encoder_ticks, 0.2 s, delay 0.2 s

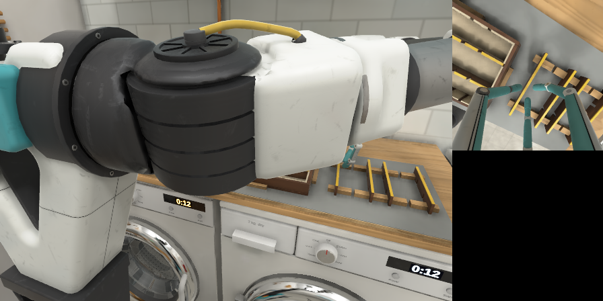R joints 104 57 -106 78 -83 84 -68, 589 -361 70, 0 0 -100, -4 -100 0, 28, tips 0 -21 200, 17 10 199, -18 10 200. Torso joints 341. Base. Camera -158 -302 427, 84 33 -43, 36 -93 -2
3227,2700,838,2939,1105,3007,1275,28,0,-21,200,17,10,199,-18,10,200,341,0,0,2048

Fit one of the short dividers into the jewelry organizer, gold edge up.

3212,2694,806,2936,1110,2964,1269,21,0,-16,200,14,8,199,-15,8,200,342,0,0,2048
